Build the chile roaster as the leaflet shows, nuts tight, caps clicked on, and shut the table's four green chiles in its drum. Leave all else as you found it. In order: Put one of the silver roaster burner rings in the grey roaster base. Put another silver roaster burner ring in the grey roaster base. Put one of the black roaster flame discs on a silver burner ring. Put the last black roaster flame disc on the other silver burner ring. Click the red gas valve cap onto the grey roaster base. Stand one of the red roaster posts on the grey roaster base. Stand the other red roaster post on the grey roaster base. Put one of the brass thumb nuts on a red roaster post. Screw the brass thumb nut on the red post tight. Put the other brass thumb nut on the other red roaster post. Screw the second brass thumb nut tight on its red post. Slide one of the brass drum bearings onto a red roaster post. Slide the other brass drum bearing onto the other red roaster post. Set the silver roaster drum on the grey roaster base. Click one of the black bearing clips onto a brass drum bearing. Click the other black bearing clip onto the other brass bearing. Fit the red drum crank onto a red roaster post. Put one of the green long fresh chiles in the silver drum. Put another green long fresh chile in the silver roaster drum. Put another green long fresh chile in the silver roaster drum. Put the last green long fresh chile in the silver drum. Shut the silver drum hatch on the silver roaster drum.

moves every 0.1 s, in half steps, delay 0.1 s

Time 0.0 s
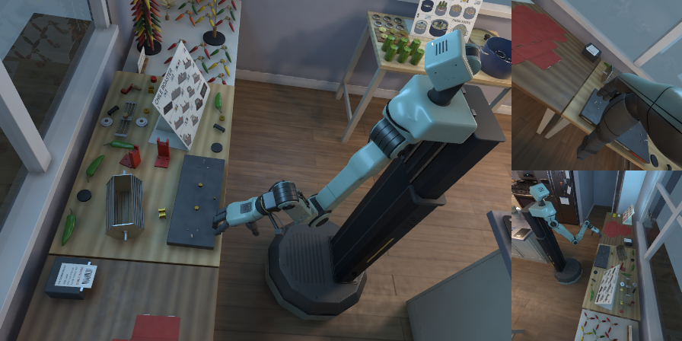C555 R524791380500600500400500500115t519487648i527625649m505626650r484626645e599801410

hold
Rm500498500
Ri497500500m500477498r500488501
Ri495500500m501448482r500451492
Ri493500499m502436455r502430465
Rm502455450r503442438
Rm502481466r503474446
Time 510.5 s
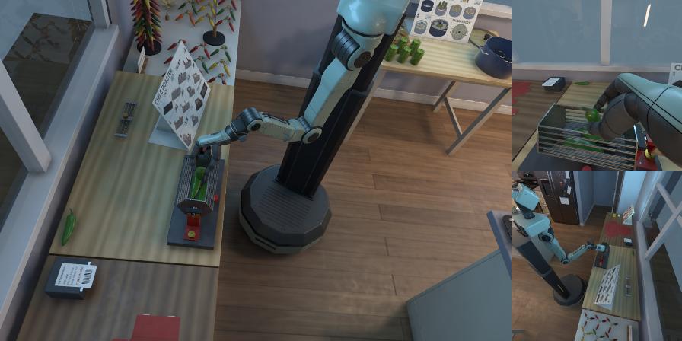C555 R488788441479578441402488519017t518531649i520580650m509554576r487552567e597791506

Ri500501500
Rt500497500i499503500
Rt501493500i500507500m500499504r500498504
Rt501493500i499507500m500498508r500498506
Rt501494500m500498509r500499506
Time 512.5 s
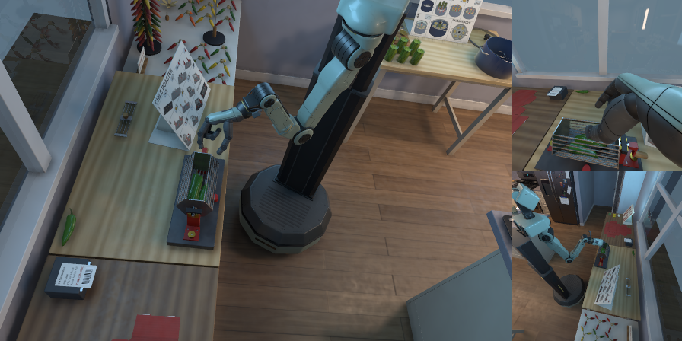C555 R496761445479578441403488519029t520523649i520589650m508552589r487548580e587789501

hold
hold
B501500497
B503500493
B505500488
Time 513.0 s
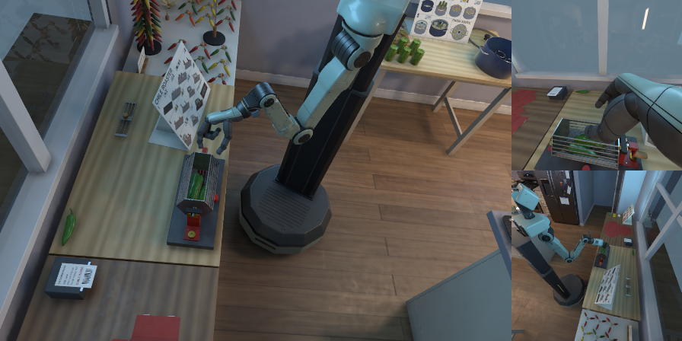C555 R495761446479578441403488519029t520523649i520589650m508552589r487548580e586789501

B507500484
B509500480
B511500476
B513500472
B514500467
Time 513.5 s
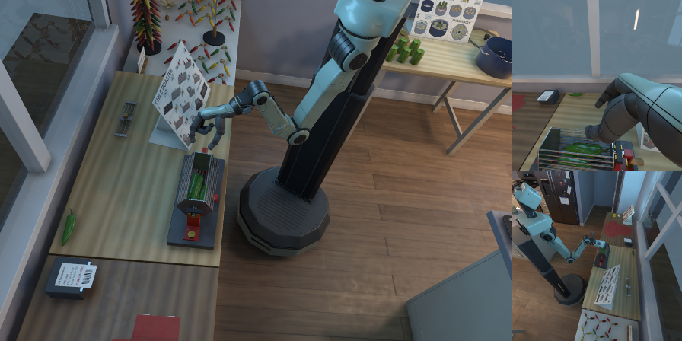C555 R486761451474578442404488527029t520523649i520589650m508552589r487548580e582789500

R497500500 B516499463
B518499459
B519499457
B520499454
B522499450
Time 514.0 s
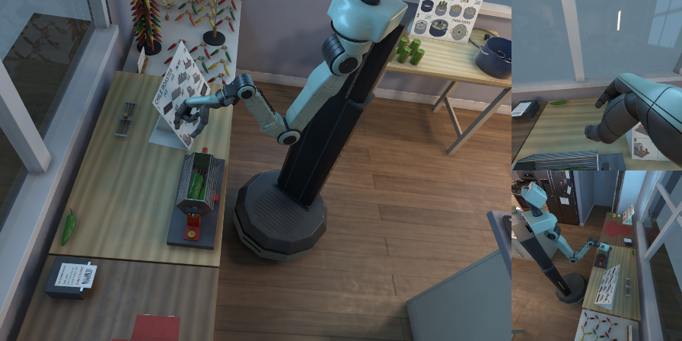C555 R470761465466578447410488541029t520523649i520589650m508552589r487548580e573789498

B524499446
B525499443
B526499441
R499500502 B527498438
R501500503 B527498436
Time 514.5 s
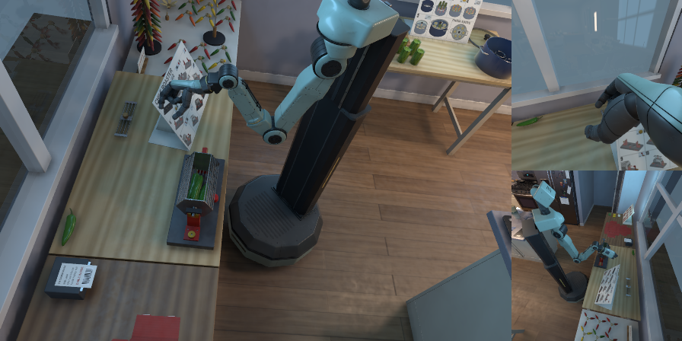C555 R452761487455578456421488560029t520523649i520589650m508552589r487548580e560789497

B528498436
B529498434
B530498432
B530498432
B530498431
